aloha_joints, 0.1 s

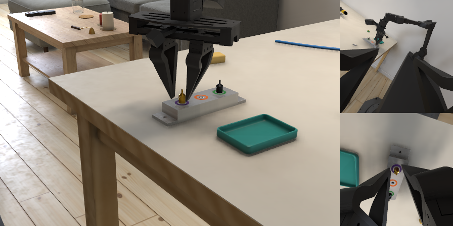R joints 38 37 73 0 71 4, 459 -155 40, -1 0 -100, -56 83 0, 22. L joints 48 -23 152 142 38 46, 241 154 225, 33 -94 -12, -89 -35 29, 66. Camera 132 -674 275, 47 79 -40, 86 -51 0
[0.837, -0.408, 2.658, 2.474, 0.659, 0.799, 1.00, 0.667, 0.642, 1.273, 0.002, 1.233, 0.077, 0.33]

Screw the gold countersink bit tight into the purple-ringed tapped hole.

[0.837, -0.408, 2.658, 2.474, 0.659, 0.799, 1.00, 0.668, 0.642, 1.273, 0.002, 1.233, -0.349, 0.33]
